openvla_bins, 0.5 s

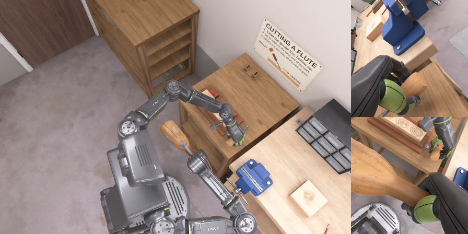R 78 213 1266, -39 40 83, 71 -44 55, 0, tips 13 49 119, 20 42 122, 5 35 117, -11 44 118, -27 46 108. L 320 133 1435, 6 41 91, -59 -72 36, 32, tips 16 -23 124, 21 -72 125, 4 -70 125, -13 -66 122, -27 -68 109. Base. Camera 2278, -2 -42 -91

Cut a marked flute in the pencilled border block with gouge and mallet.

129 128 128 129 126 126 0 128 128 128 128 128 128 128 128 128 128 128 128 128 128 128 88 95 98 119 118 139 47 128 128 128 128 128 128 128 128 128 128 128 128 128 128 128 128 128 128
